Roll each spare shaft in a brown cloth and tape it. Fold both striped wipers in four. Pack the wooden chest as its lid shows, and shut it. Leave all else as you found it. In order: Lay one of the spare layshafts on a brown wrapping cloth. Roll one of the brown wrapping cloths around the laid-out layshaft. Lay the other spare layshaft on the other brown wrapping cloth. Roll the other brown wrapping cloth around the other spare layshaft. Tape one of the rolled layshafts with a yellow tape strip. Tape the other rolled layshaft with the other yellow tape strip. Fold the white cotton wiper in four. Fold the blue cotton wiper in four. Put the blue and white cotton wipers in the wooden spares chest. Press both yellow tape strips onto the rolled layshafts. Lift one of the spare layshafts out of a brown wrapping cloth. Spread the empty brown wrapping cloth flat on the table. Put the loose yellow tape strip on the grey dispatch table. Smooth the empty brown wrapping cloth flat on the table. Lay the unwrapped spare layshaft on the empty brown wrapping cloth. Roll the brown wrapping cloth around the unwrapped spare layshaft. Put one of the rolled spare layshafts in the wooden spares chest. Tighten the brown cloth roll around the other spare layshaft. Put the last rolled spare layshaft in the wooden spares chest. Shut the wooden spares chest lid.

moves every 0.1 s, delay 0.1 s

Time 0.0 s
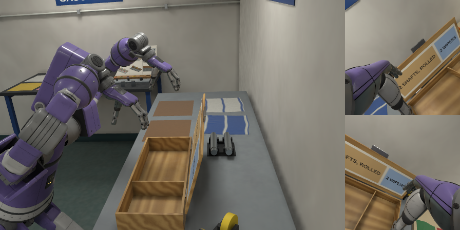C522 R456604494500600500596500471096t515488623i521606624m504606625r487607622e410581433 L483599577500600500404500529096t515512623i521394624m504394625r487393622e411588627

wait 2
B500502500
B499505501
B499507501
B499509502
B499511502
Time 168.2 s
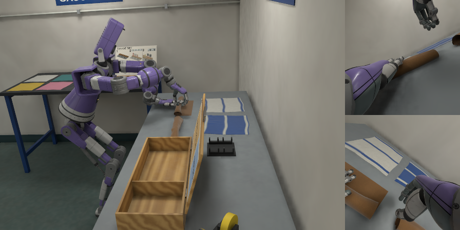C522 R501668716489599501599511490022t515528624i521565626m504565626r487566621e417622678 L492701759550584481414552501029t556396574i527357597m504347602r483356598e449634833

Lt500501502
Lt501502502r498501502
Lt500501502
hold
Lt499500501r499502503
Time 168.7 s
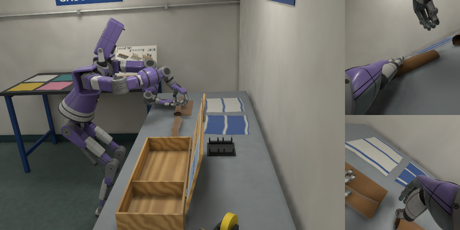C522 R501668716489599501599511490022t515528624i521565626m504565626r487566621e417622679 L492701759551584481414552501030t557397575i527357597m504347602r482353595e449634833

Lr499504504
Lt498500501
Lt500501501r500506507
Lt500500499r500507508
Lt500499499r500508508
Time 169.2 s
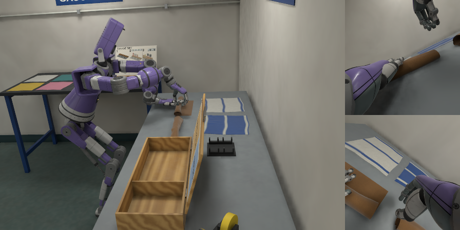C522 R501667716489599501599511490022t515528624i521565626m504565626r487566621e417622679 L492700760551584482415552501030t555397576i527357597m504347602r482354596e450634833

Lr499504504
Lt500499499r500507507
L500509499r499503501
L502509499
L506508498t501501500e500501498
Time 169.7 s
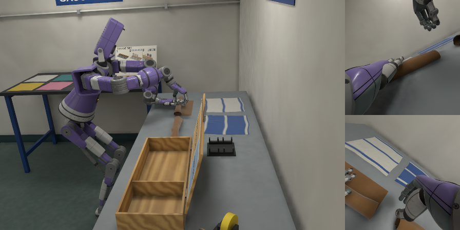C522 R501668716489599501599511490022t515528624i521565626m504565626r487566621e417622678 L492701760551584482415552501029t556396574i527357597m504347602r482356599e450634832

L509504499t501501501
L511502499t499501502r500499499
L513502499r500499500
L515502498t498501503r501499500
L515502498r501499500
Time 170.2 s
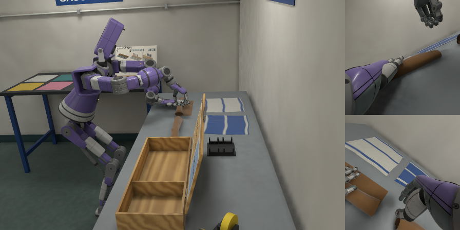C522 R501668716489599501599511490022t515528624i521565626m504565626r487566621e417622678 L497701759550584481414551501029t556396573i527357597m504347602r482357598e450634832

L514502498r501499499e500499497
L514503499t499501503r500499499e500499496
L515503498r500499499e500502496
L515503498t498501503e500506497
L513504499t498501503e499508501
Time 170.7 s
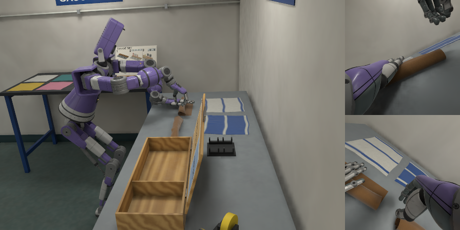C522 R501668716489599501599511490022t515528624i521565626m504565626r487566621e417622678 L505700758550584481414551500029t557396574i527357597m504347602r482356597e450633831

L511504499e499509501
L509504499t499501502
L507505499
L504505500
hold
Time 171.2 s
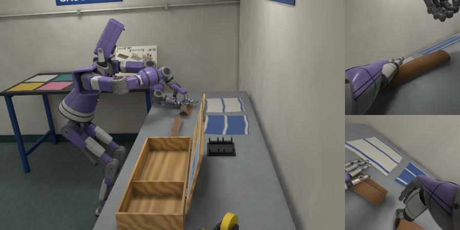C522 R501668716489599501599511490022t515528624i521565626m504565626r487566621e417622679 L510700758550585481414551500029t555396575i527357597m504347602r482355597e449636831

Lt500500501
hold
hold
L500501501t499500500
L500497501502500500500
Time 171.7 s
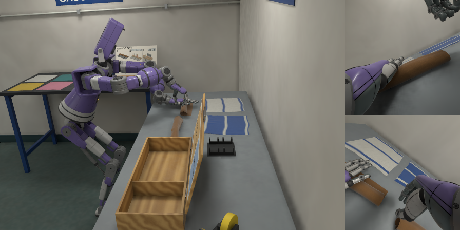C522 R501668716489599501599511490022t515528624i521565626m504565626r487566621e417622678 L510700757550585481414551500029t555396575i527357597m504347602r482355597e449636831

L501489500502500500500
L500481499502500501500
L500475501503500503500t501500499
L499473502504501504500e501475503
L497472504505501505500e500471505
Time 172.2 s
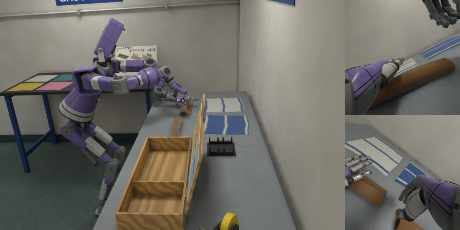C522 R501668716489599501599511490022t515528624i521565626m504565626r487566621e417622678 L510693758548586484413549502030t555397575i527357597m504347602r482355597e450631832

L496473506506501505500e499472506
L496473508506501506500e498474508
L496474509507501507500e497472507
L496477507506501508500
L497479505506501509500
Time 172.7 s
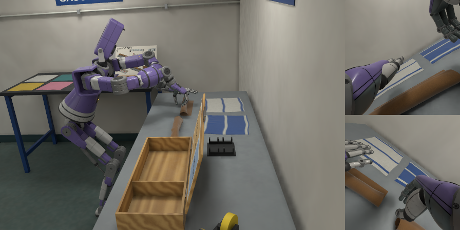C522 R501668716489599501599511490022t515528624i521565626m504565626r487566621e417622678 L508680761539592491408539508030t556396574i527357597m504347602r482355597e449617836

L499485503504500508500
L500490502503500506500
L500496501
hold
hold
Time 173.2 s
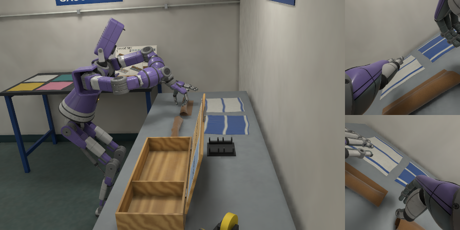C522 R501668716489599501599511490022t515528624i521565626m504565626r487566621e417622678 L507673763527596497404527511030t556396574i527357597m504346602r482355597e448610836

hold
L500500500t510507505i499504506m500502503r500500501
Lt522532520i498514514m500513511r501506506
Lt514562538i496529523m500529519r503515514
Lt480585545i496531521m500534518r504525518
Lt443587530i497520511m500531511r504529517
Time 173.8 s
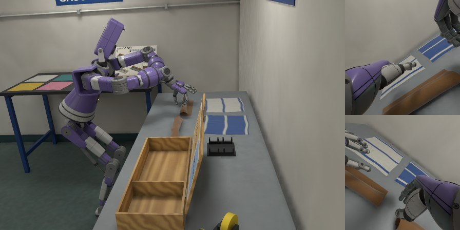C522 R501668716489599501599511490022t515528624i521565626m504565626r487566621e417622678 L507673763527596497404528511049t576437602i523379617m504367617r484365607e448610836

Lt449555514i498509504m500521505r502519510
Lt465531499i499503501r501514505
hold
Lt493499500i500503501m500504501r500507501
L500501500t497490500i500508501m500508500r500509501
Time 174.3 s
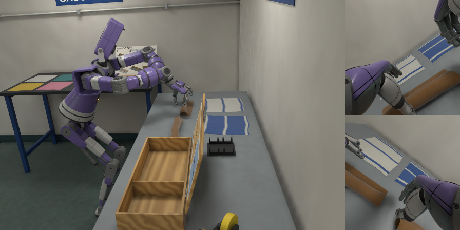C522 R501668716489599501599511490022t515528624i521565626m504565626r487566621e417622678 L507673763527596497404528511096t517511624i521395624m504394625r487393621e448610836

L500503500t498485501i500513501m500513500r500513500
L500505500t499489500i500513500m500512500r500512500
L500507500i500511500m500512500r500512500
L500508500t500496500i500505500m500505500r500506500
L500509500t500496500i500504500m500505500r500505500
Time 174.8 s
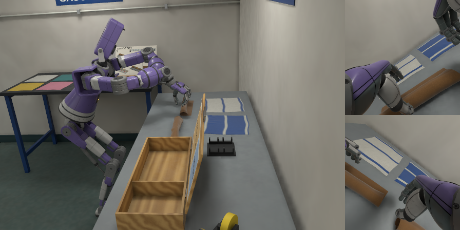C522 R501668716489599501599511490022t515528624i521565626m504565626r487566621e417622678 L507675763527596497404528511068t515495625i521413625m504411625r487411622e448612836

L501510500m500501500r500503500
L501510500500500499500t501487500i500508500m500504500
L500510500t500499500i500501500m500501500e501503495
L500509500t501491499i500506500m500504500
L501509500t500506500i500497500m499500500
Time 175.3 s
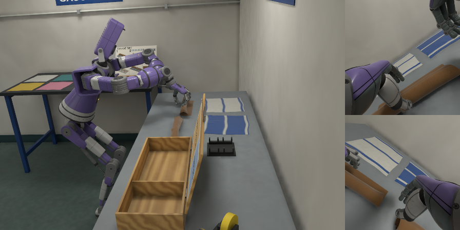C522 R501668716489599501599511490022t515528624i521565626m504565626r487566621e417622678 L507680763528596497405528511056t515487625i521417625m504414625r487414622e449614836

L500510500
L500510500m500499500
L500509500500500499500t500502500
L501508500
L501507500
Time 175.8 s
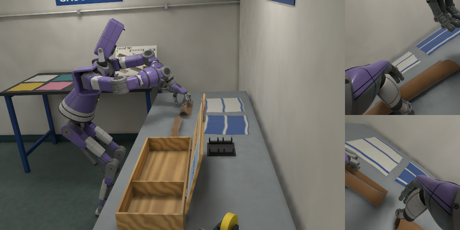C522 R501668716489599501599511490022t515528624i521565626m504565626r487566621e417622678 L507685763529596497405529511061t515492625i521415625m504415625r487414622e449617835

L500506500
L500505500
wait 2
L500500500
hold
Lt500498500i500503500m500503500r500503500
Lt500496500i500505500m500505500r500505500
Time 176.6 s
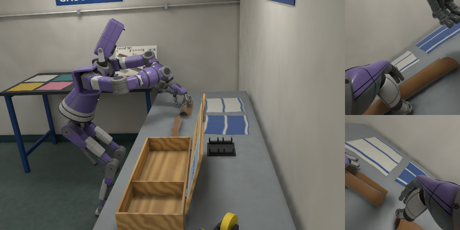C522 R501668716489599501599511490022t515528624i521565626m504565626r487566621e417622679 L508687763529596497405529511061t515491625i521415625m504415625r487414622e449619834

Lm500505500r500505500
Lt500496500i500505500m500505500r500505500
Lt500496500i500505500m500505500r500505500
Li500505500m500505500r500505500
Lt500496500i500505500m500505500r500505500
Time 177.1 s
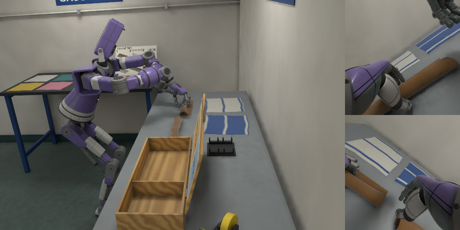C522 R501668716489599501599511490022t515528624i521565626m504565626r487566621e417622678 L508687763529596497405529511046t515485625i521424625m504423625r487423622e449619834

Lt500496500i500505500m500505500r500505500
Lt500496500i500505500m500505500r500505500
Lt500495500i500505500m500505500r500505500
Lt500495500i500506500m500505500r500505500
Lt500495500i500506500m500505500r500505500
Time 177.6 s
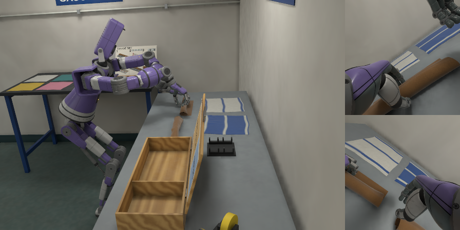C522 R501668716489599501599511490022t515528624i521565626m504565626r487566621e417622678 L508687763529596497405529511035t515480625i521429626m504429625r487430622e449619834

Lt500494500i500506500m500505500r500505500
Li500507499m500506499r500506500
Lt500497499i500508499m500506499r500506500
L499502500i500504499m500507499r500507499
Lt500493499m500501499r500503499
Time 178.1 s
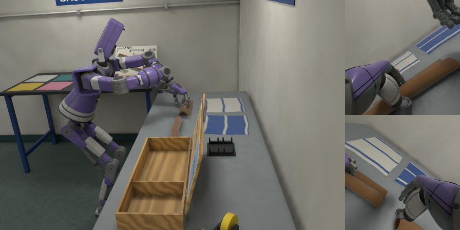C522 R501668716489599501599511490022t515528624i521565626m504565626r487566621e417622678 L508686763529596497405529511034t516482625i521433626m504434626r487435622e449618834

Lt500480496i500509497m500503498r501504499
Lt502469492i500515495m500506497r501505498
Lt503462487i499520493m500510496
hold
hold
